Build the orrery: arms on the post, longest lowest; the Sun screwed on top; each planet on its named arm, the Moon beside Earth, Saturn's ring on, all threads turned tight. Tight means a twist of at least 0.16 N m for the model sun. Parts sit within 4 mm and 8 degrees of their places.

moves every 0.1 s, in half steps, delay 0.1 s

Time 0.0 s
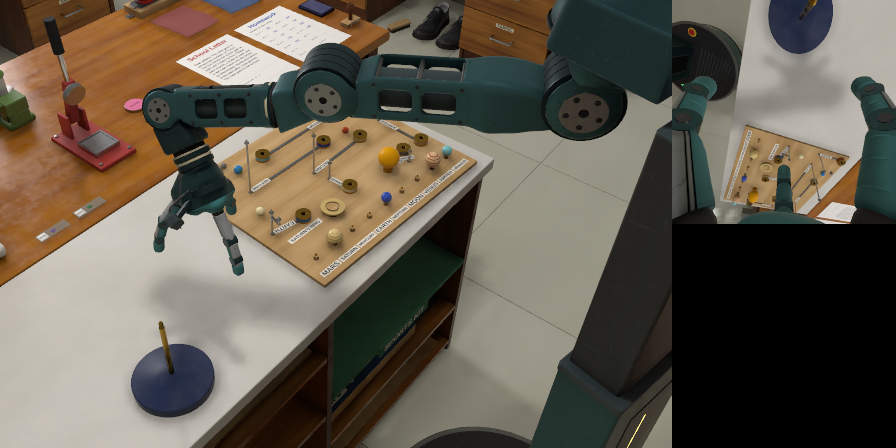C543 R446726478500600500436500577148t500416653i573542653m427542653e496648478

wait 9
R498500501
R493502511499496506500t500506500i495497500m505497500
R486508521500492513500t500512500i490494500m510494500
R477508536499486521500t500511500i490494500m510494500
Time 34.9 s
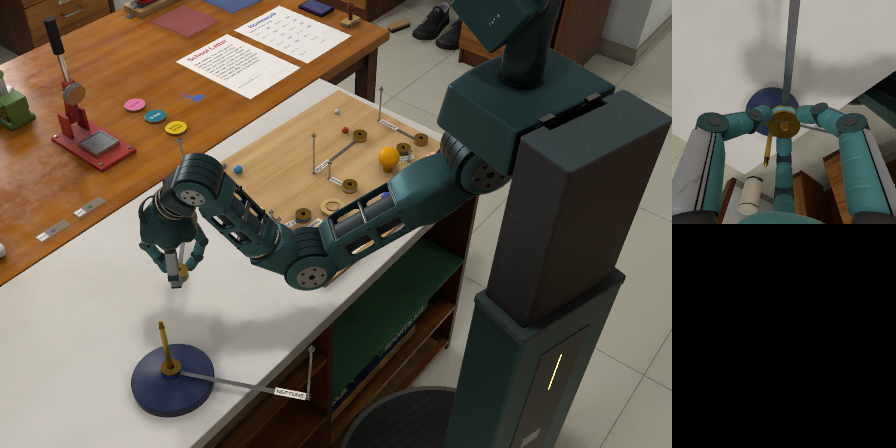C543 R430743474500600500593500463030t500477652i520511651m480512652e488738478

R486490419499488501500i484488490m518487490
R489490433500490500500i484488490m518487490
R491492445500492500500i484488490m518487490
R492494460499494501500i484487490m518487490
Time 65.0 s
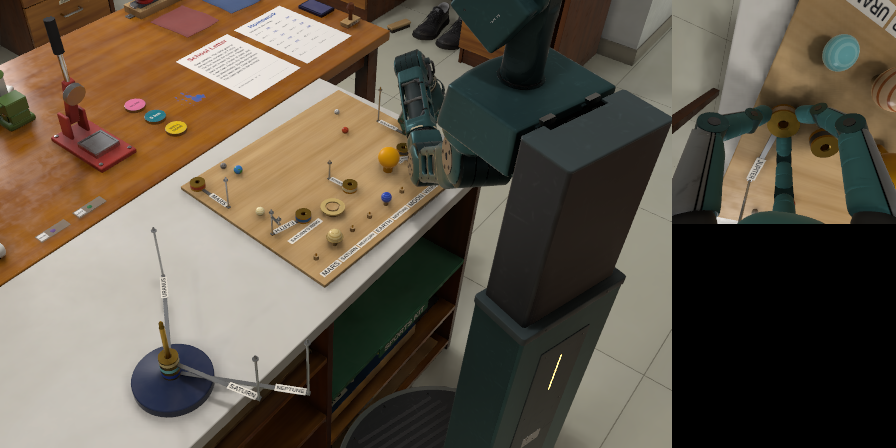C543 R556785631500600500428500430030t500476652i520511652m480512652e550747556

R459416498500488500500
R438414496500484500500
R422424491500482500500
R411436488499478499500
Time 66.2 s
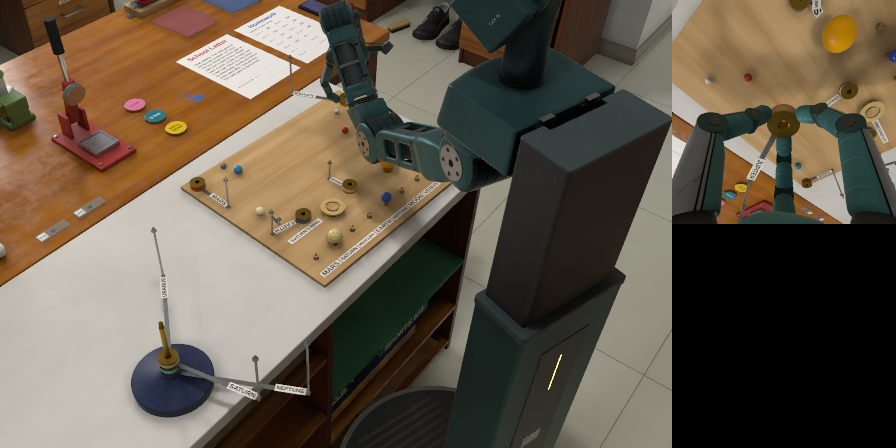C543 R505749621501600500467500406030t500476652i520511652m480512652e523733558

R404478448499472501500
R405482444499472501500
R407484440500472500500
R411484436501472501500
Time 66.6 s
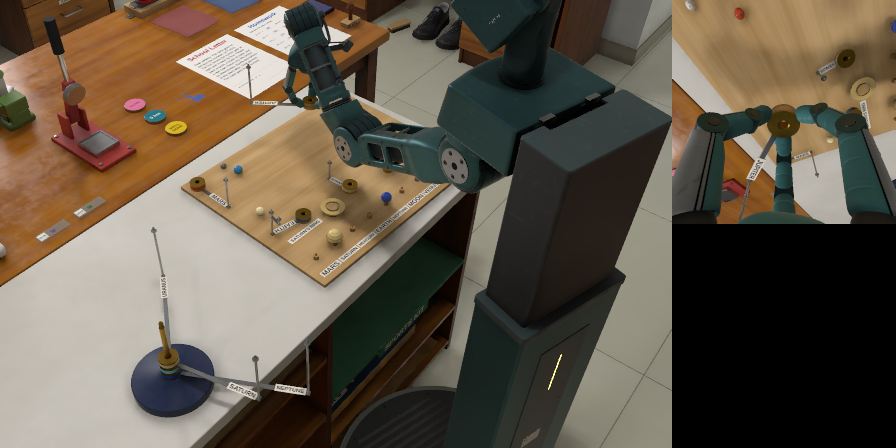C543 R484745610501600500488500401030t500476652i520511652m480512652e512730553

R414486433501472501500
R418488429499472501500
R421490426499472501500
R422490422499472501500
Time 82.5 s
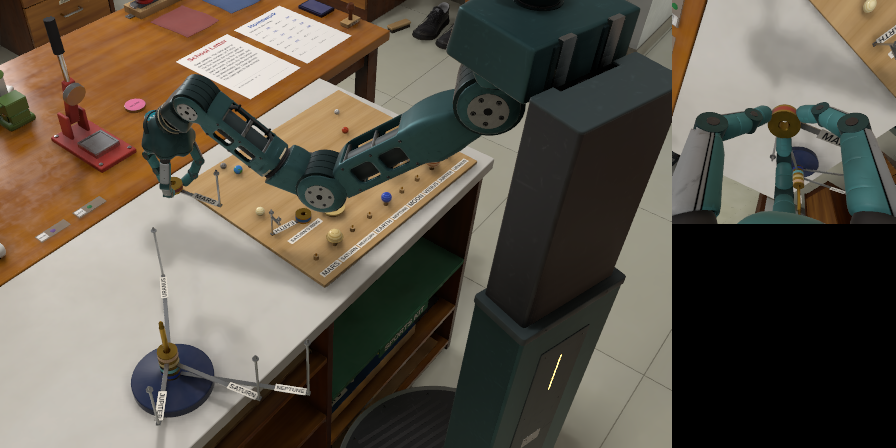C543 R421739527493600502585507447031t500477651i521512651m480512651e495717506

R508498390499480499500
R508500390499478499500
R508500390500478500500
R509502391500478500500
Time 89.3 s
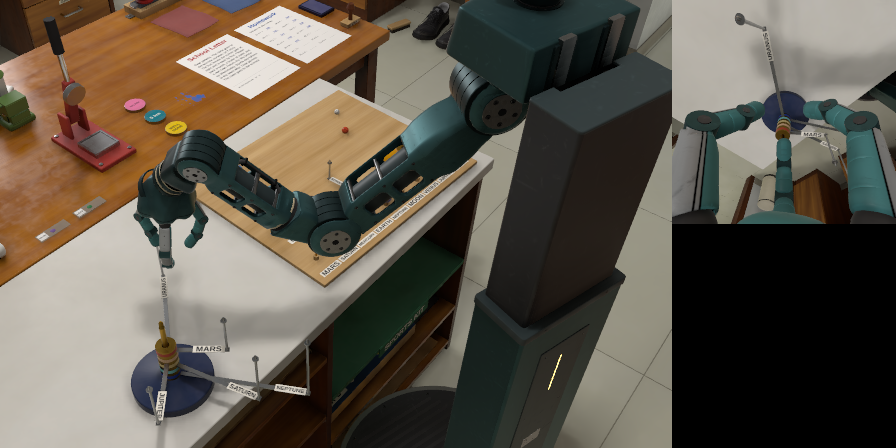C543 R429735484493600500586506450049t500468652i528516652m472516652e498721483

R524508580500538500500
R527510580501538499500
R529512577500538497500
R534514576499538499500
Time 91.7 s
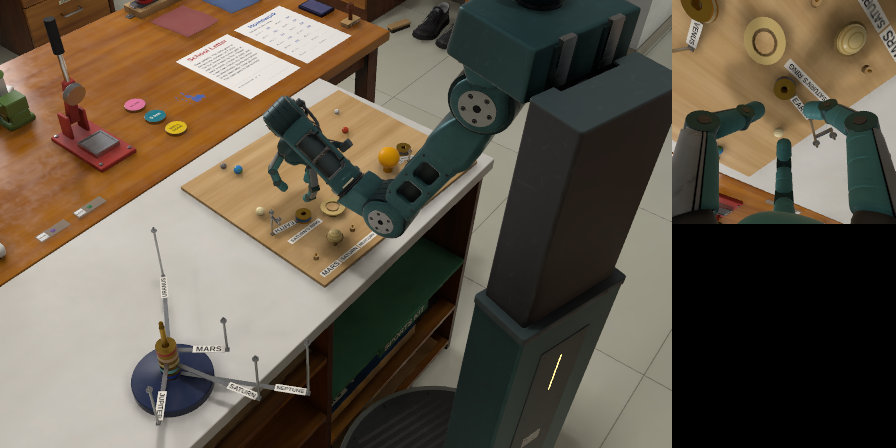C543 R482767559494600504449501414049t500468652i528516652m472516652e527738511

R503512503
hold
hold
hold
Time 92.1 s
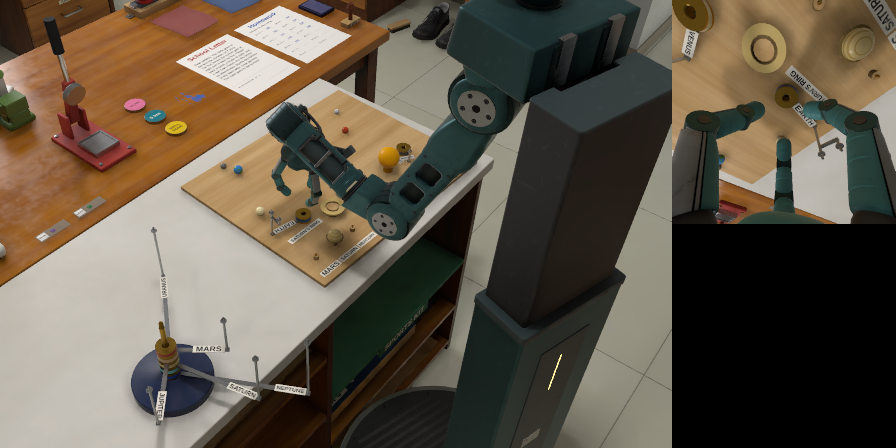C543 R483770560494600504447501415049t500468652i528516652m472516652e528739511

R501516499
R501534499500502500500
R501544499
R501546499
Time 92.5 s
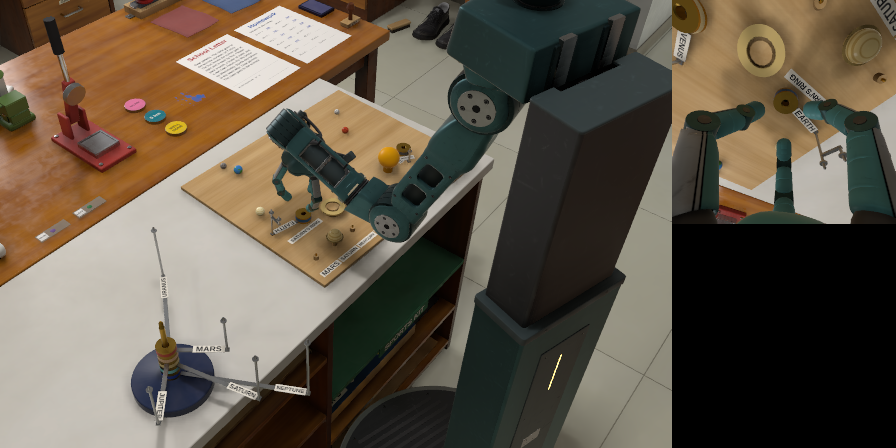C543 R483775560495600504446501416049t500468652i528516652m472516652e530740510

R501546499
R500542500
R500530500
R500520500
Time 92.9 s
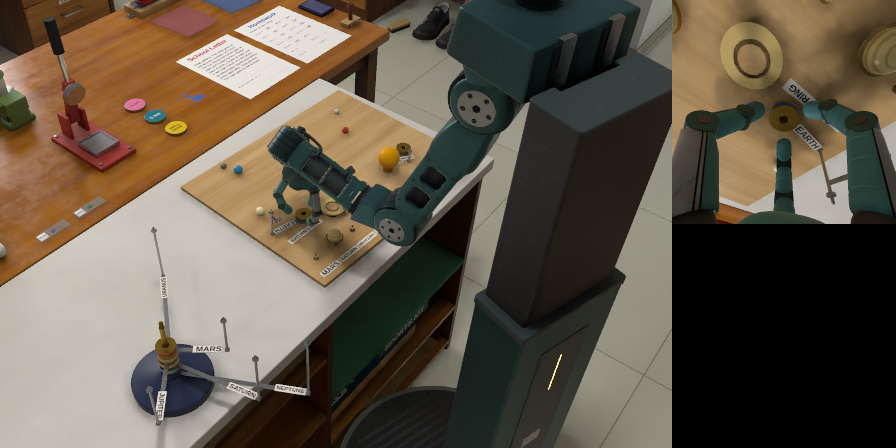C543 R484784560495600504446501416049t500468652i528516652m472516652e532741508

R500510500
hold
R500500500
hold
Rt500502500i498499500m502499500
Rt500508500i493496500m507496500
Rt500504500i498499500m502499500
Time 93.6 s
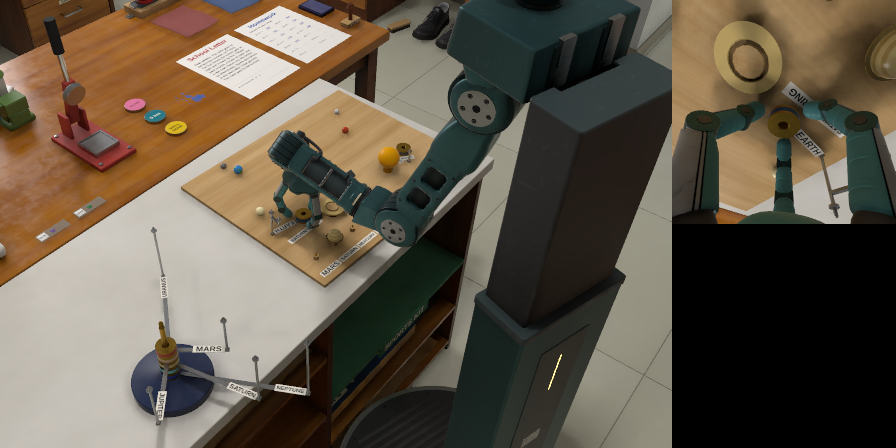C543 R484786560495600504446501416048t500468652i528516652m472516652e532741508

Rt500505499i493496498m507496498
Rt500502500i498499500m502499500
Rt500504500i496498500m504498500
Rm498501501
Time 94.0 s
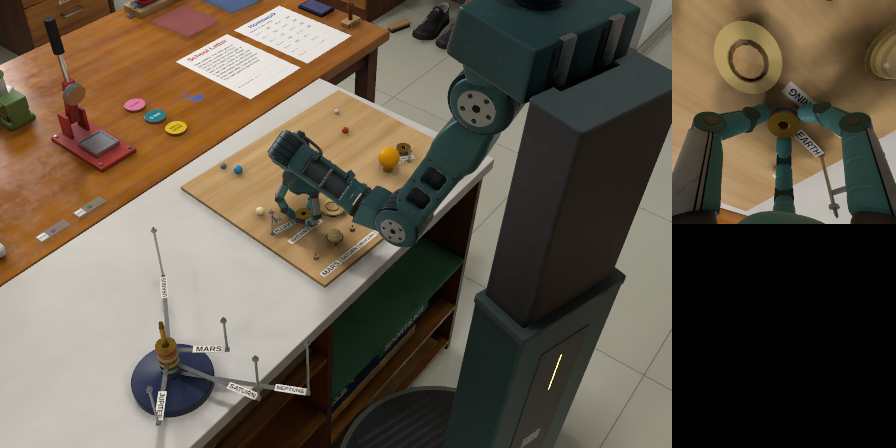C543 R484786560495600504446501416035t500474652i522513652m478513652e532741508

Rt500500501m501500500
Rt500506498i492496497m509495497
Rt500512495i485492493m516491493
Rt500511495i487492493m514492493
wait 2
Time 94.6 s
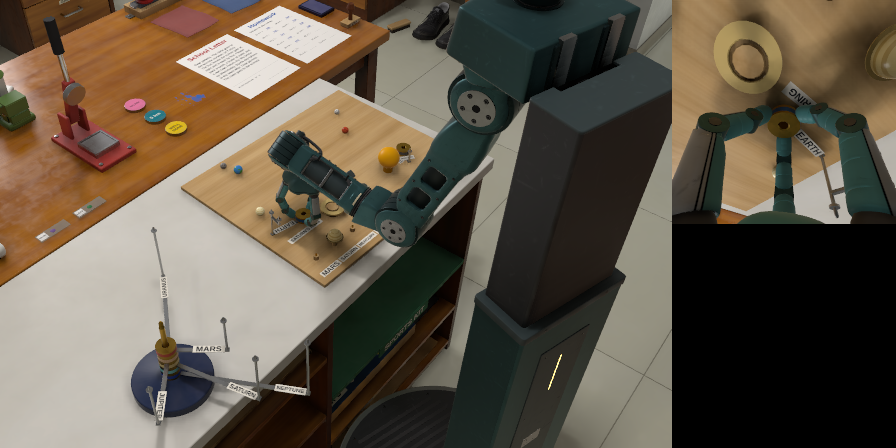C543 R484786560495600504446501416030t500477652i520512652m479512652e532741508

R500478500t500511495i487492493m514492493
R499456499i486492493
R489432494501496499500m515491493
R475416485501488499500t500512494i485491492m516491492
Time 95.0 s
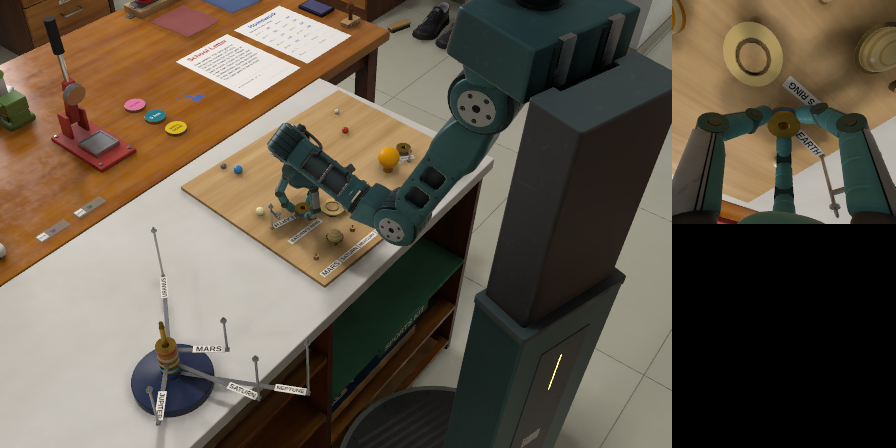C543 R483780559495600505447501415030t500477652i520512652m479512652e532741508

R454416472500478500500t500514494i483490491m518490491
R436428459499470499500t500515493i482489490m518489490
R428444450499466499500
R426454443500464500500
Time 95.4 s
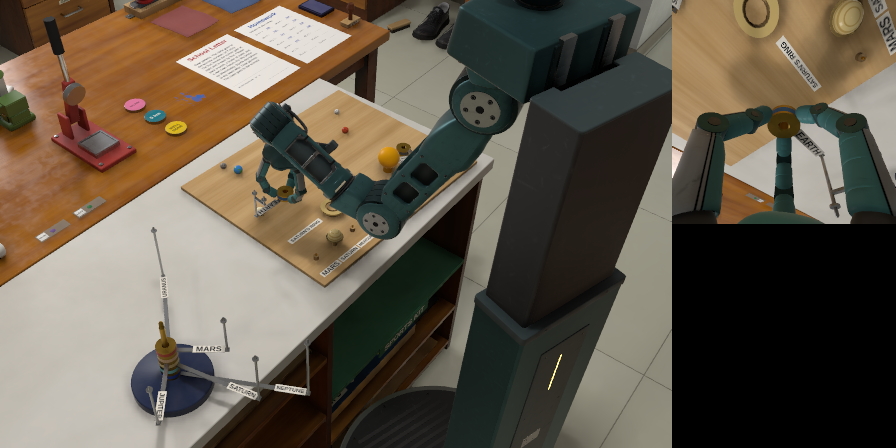C543 R472763553495600504463502407030t500477651i520511651m479512652e523737509

R428462439499462501500
R431466436499462501500
R434470431500462500500
R437472425500462500500
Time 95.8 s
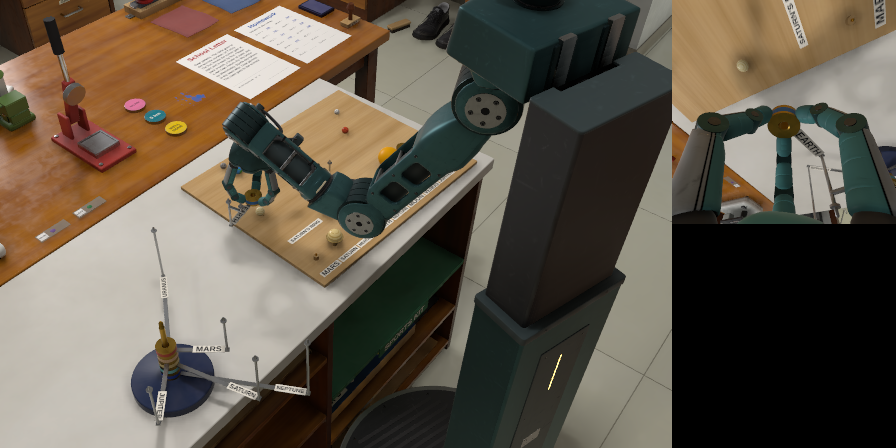C543 R457755539494600502490502401030t500477651i520511651m479512652e514733506

R438476421499464501500
R441478418499464501500
R445480414499462501500
R450480410499462501500
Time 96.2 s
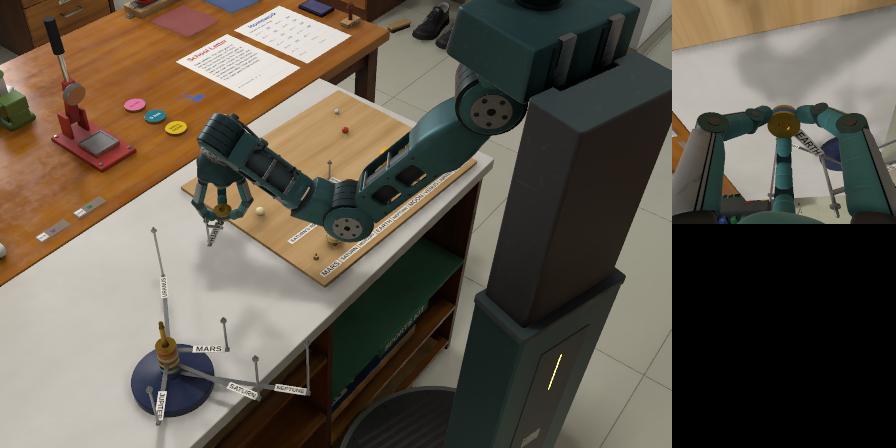C543 R444750522494600500518501402030t500477651i520511651m479512652e507729499

R454482406500464500500
R457482403500464500500
R461484402499464501500
R465486400499464501500i482488491m518489491
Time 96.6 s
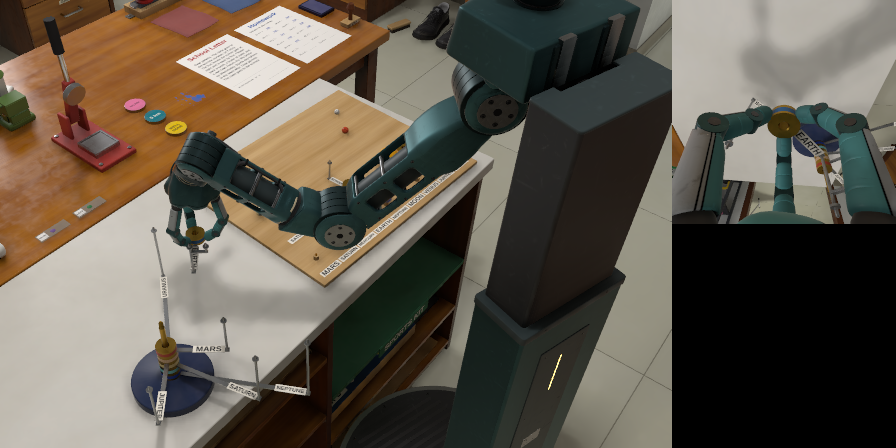C543 R434747501494600499544501410030t500477651i520511651m479512652e501725490

R471486398499464501500i483488491
R477486395497464500500i483488490
R482488398499466499500i483488490
R485490401500466500500i483488490
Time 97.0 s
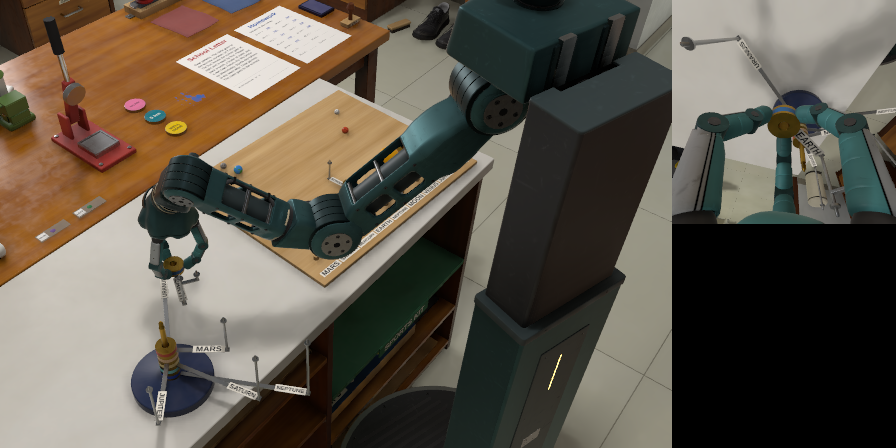C543 R428744478495600496567501425030t500477651i520511651m479512652e498721480

R491492409499470501500i483488490m518489491
R496492421499474501500i483488490m518489491
R499492438499480501500i483488490m518489491
R498494449499484501500i483488490m518489491
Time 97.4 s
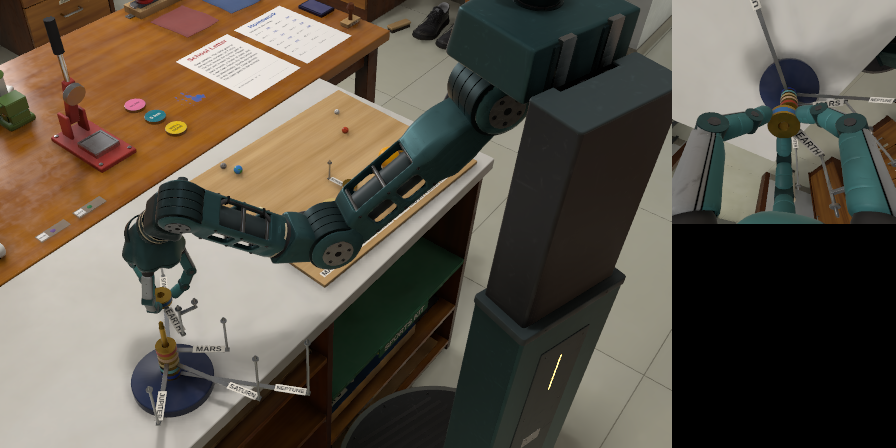C543 R426742459496600496581501442030t500477651i520511651m479512652e497717472

R501498463500488500500i483488490m518489491
R502498476500492500500i483488490m518489491
R502498487i483488490m518489491
Ri483488490m518489491
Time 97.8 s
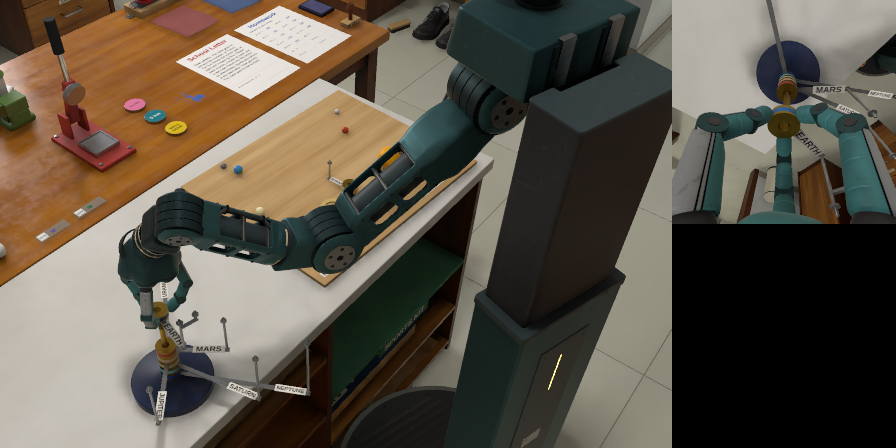C543 R426742452496600495585501448030t500477651i520511651m479512652e497716468

Ri483488490m518489491
Ri483488490m518489491
Ri483488490m518489491
R500498500i483488490m518489491
R501504501i483488490m518489491
R503512500497500500500i483488490m518489491
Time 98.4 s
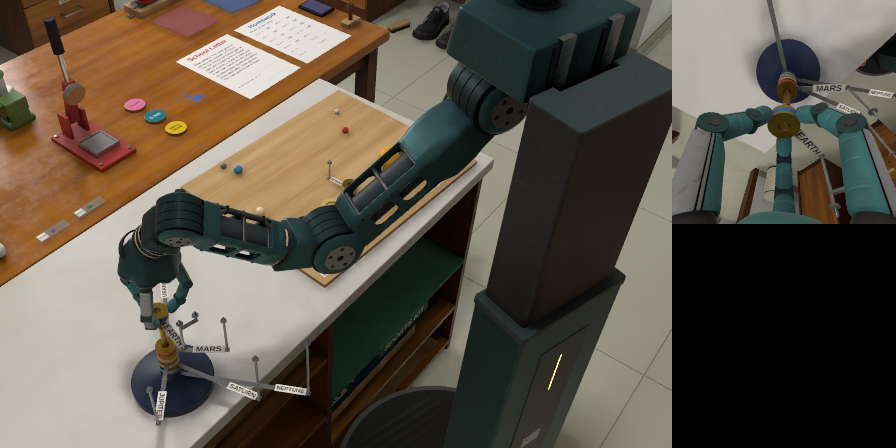C543 R426742452496600495585501448030t500477651i520511651m479512652e497716468

R504526502i483487490m518489491
R501538501i483487490m518489491
R501546501i483487490m518489491
R500548500i483487490m518489491
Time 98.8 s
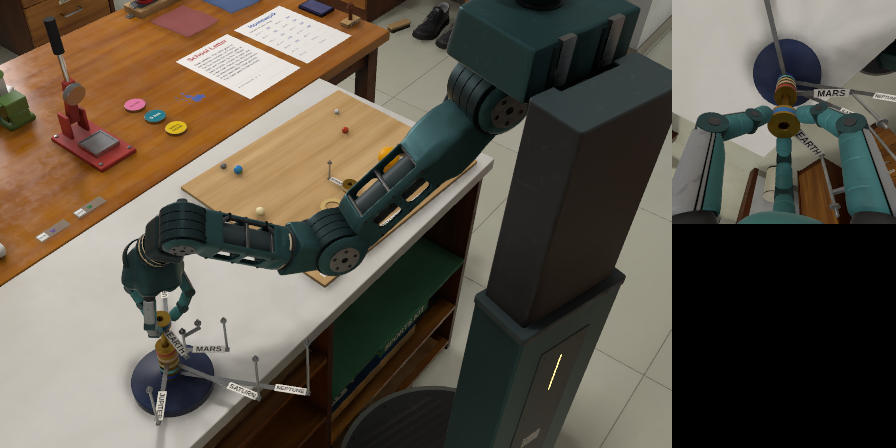C543 R426749452496600494585500448030t500477651i520511651m479512652e499718469

R500548500t500514494i483487490m518489491
R500540500i483487490m518489491
R500530500i483487490m518489491
R500520500i483487490m518489491
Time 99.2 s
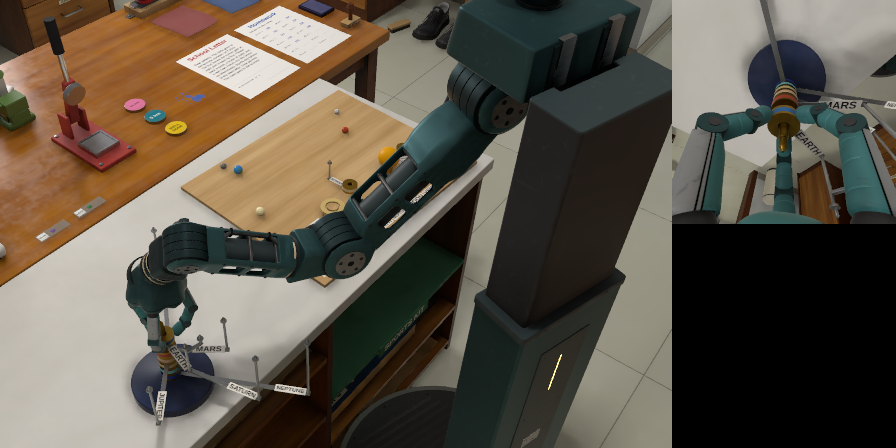C543 R426758452496600494585500448030t500477651i520511651m479512652e502721470

R500512500i483487490m518489491
Ri483487490m518489491
Ri483487490m518489491
Ri483487490m518489491
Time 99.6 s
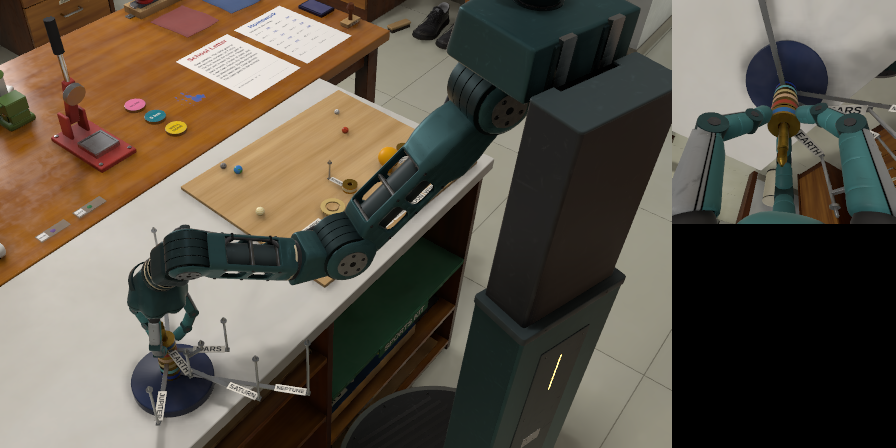C543 R426761452496600494585500448030t500477651i520511651m479512652e502722470

Ri483487490m517489491
Rt500507497i491493496m509494496
Rt500501500i499500500m501500500
R500500500t500499500i501500500m499500500
Rt500499500i501501500m499501500
Rt500498499i501501499m499501499
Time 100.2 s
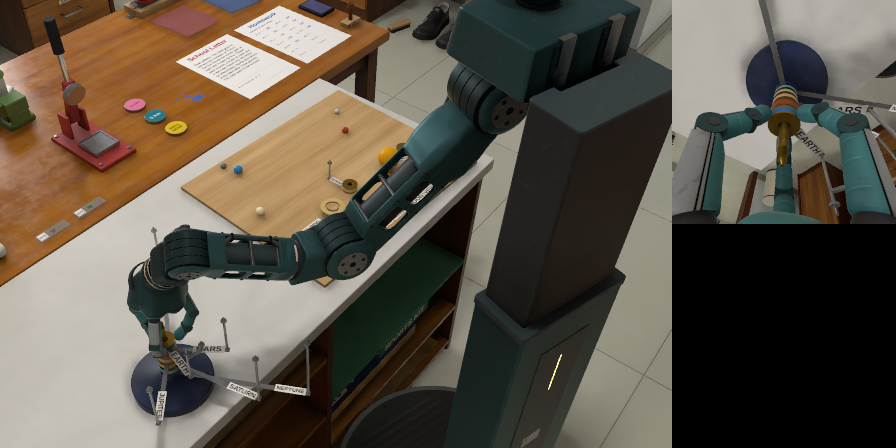C543 R426761452496600494585500448034t500475652i522512652m478513652e502722470

Rt500497499i502501499m498501499
Rt500494500i505503500m495503500
hold
Rt500496501i504502501
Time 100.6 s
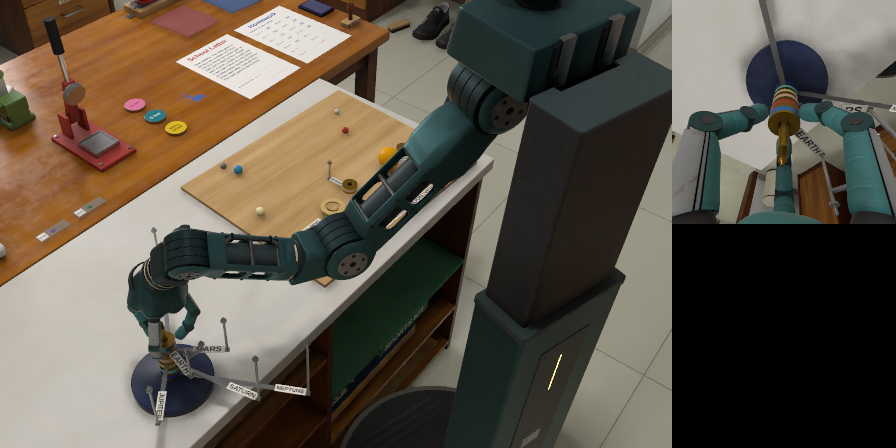C543 R426761452496600494585500448042t500471651i525514652m474515652e502722470

hold
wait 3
R500478500t500499500i501501500
R500454500
R499426501
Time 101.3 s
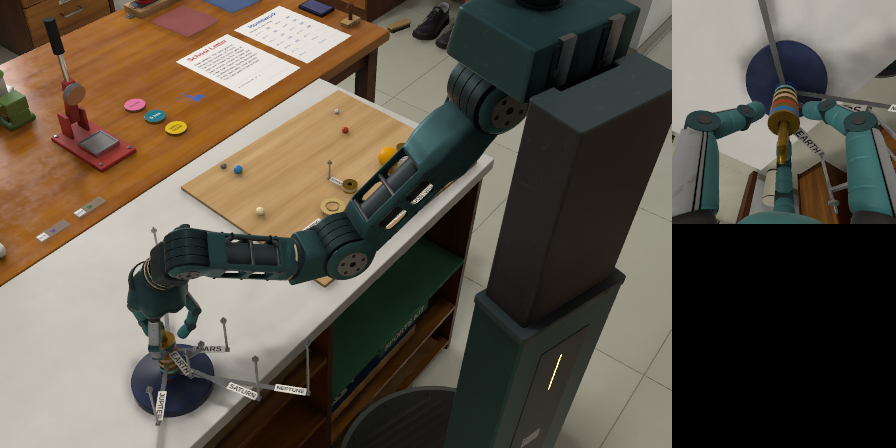C543 R426759452496600494585500448047t500468652i527516652m472516652e502722470

R501408507
R498402527500504500500
R496412551501508499500
R494430578501512499500
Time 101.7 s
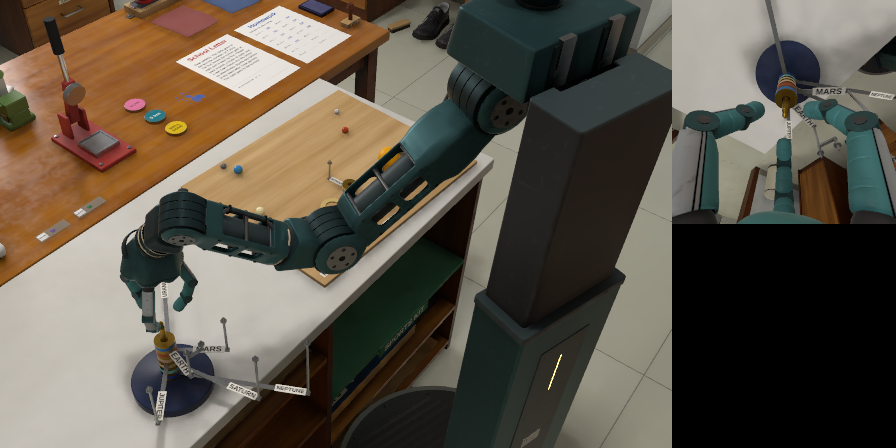C543 R426741454495600494585501447048t500467652i528516652m472516652e497717469

R495452596501516499500
R500472608501518499500
R503484610501518499500
R509494611501518499500
